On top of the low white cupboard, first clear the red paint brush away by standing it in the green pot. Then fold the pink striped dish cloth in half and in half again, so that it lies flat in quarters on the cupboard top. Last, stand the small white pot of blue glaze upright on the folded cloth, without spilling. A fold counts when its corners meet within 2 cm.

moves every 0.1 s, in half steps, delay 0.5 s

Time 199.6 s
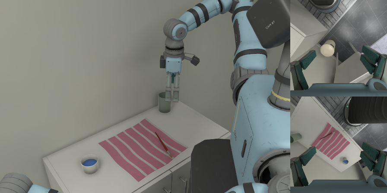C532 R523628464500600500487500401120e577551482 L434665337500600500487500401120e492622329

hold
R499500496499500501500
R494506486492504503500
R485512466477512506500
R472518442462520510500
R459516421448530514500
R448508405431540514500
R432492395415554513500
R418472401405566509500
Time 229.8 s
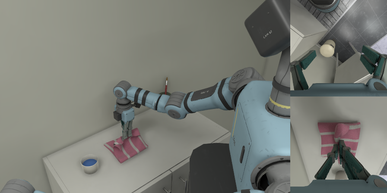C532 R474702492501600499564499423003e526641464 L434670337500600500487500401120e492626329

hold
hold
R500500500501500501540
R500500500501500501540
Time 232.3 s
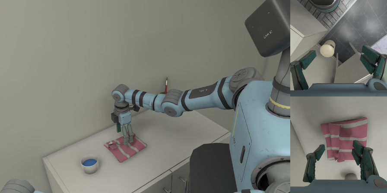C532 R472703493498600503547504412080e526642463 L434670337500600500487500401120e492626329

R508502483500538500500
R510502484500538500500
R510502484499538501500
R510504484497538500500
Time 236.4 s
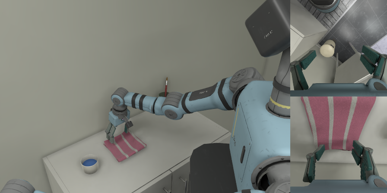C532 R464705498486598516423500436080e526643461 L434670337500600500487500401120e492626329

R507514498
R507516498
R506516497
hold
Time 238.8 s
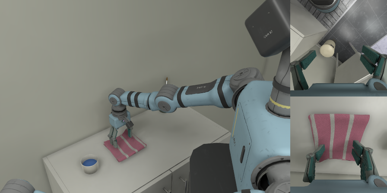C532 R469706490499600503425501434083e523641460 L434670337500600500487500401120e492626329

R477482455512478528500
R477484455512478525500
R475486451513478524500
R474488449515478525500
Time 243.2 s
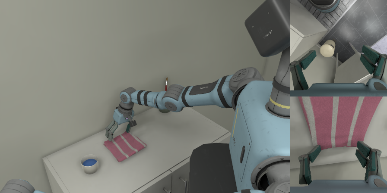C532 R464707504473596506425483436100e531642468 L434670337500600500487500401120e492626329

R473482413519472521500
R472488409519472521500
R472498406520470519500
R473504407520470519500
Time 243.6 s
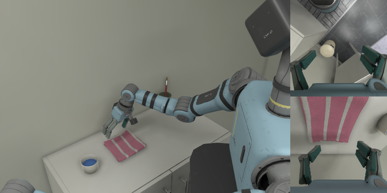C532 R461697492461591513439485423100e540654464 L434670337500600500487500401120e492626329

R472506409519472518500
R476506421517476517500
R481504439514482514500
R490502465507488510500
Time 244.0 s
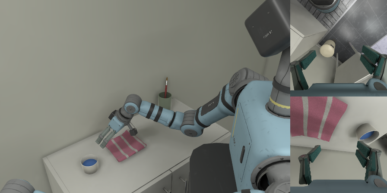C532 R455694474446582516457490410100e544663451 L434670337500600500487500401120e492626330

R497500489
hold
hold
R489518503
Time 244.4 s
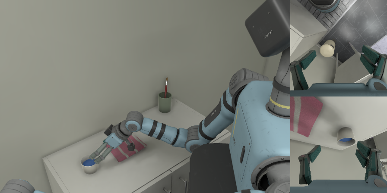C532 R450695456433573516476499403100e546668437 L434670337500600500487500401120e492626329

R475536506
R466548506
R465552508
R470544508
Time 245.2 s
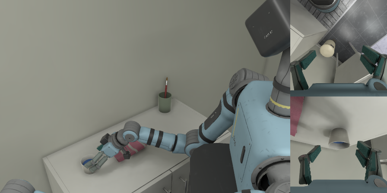C532 R444702454431571515479500402100e543667436 L434670337500600500487500401120e492626329

hold
R500500500500500500460
hold
hold
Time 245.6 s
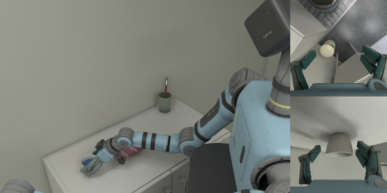C532 R439709456431571515479500402100e538665437 L434670337500600500487500401120e492626329

hold
hold
hold
hold
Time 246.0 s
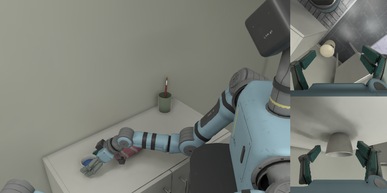C532 R439709456431571515479500402098e538665437 L434670337500600500487500401120e492626329

hold
R500484500500502500500
R501466501500506500500
R507450507500508500500
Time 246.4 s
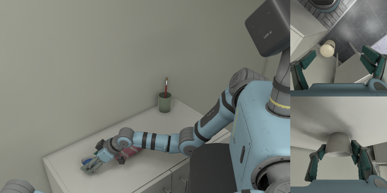C532 R439709456431571515479500402069e538665437 L434670337500600500487500401120e492626329

R516444518500510500500
R535454536500512500500
R549472553500512500500
R556486563500514500500
R556494566500514500500
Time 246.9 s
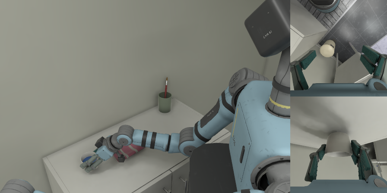C532 R440703456431571517476500403069e539665436 L434670337500600500487500401120e492626329

R559498566501514499500
R559498563503514500500
R558498564503514500500
R558500564500514500500
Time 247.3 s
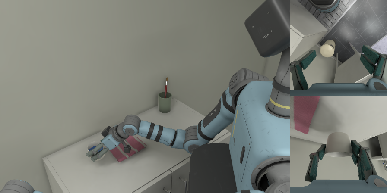C532 R448696464433571522469500405069e543667441 L434670337500600500487500401120e492626329

R556512560500514500500
R549526553501512499500
R533540535501512499500
R517548517500510500500
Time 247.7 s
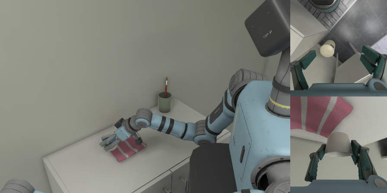C532 R460695477435571529460500409069e554668451 L434670337500600500487500401120e492626329

R506544506500508500500
R503530500
R501516499501502499500
R501504499500502500500
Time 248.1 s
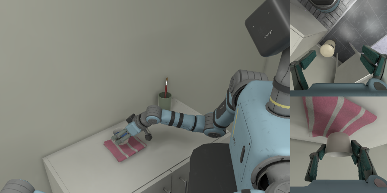C532 R471699489438571534452500412069e565665461 L434670337500600500487500401120e492626329

hold
hold
R500500500500500500525
hold
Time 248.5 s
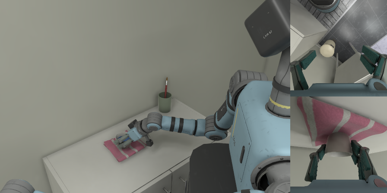C532 R472708490440571537448500415069e566667459 L434670337500600500487500401120e492626329

hold
hold
hold
hold
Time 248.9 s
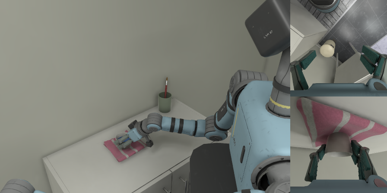C532 R472708490440571537447500415069e566667458 L434670337500600500487500401120e492626329

hold
hold
R503496497
R514480491
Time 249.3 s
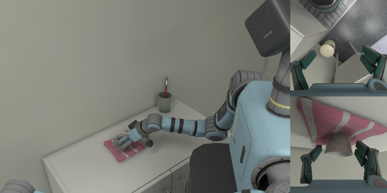C532 R472708490440571537447500415095e566667458 L434670337500600500487500401120e492626329

R525460485
R532434481
R534414480
R531402483
R527402484
R522408486
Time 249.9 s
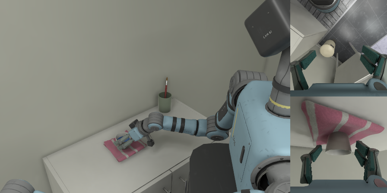C532 R474705489440571537447500415095e567667459 L434670337500600500487500401120e492626329

R517426488
R511454494
hold
hold
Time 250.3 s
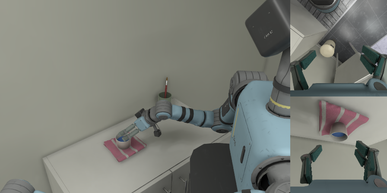C532 R482684484440571537447500415095e573662468 L434670337500600500487500401120e492626329

hold
hold
hold
hold
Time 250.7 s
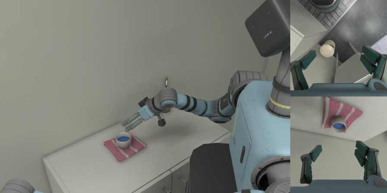C532 R484674483440571537447500415095e572658473 L434670337500600500487500401120e492626329

hold
hold
hold
hold
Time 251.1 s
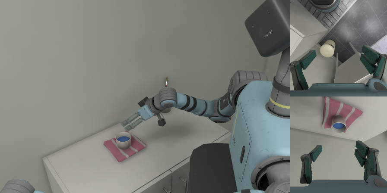C532 R484674483440571537447500415095e572658473 L434670337500600500487500401120e492626329

hold
hold
hold
hold
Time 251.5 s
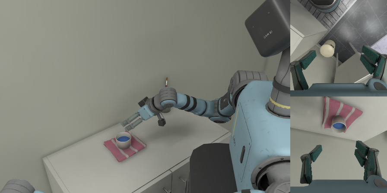C532 R484674483440571537447500415095e572658473 L434670337500600500487500401120e492626329

hold
hold
hold
hold
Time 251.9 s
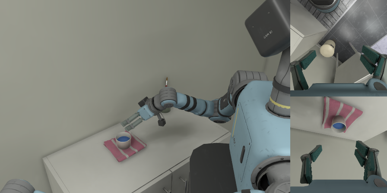C532 R484674483440571537447500415095e572658473 L434670337500600500487500401120e492626329

done
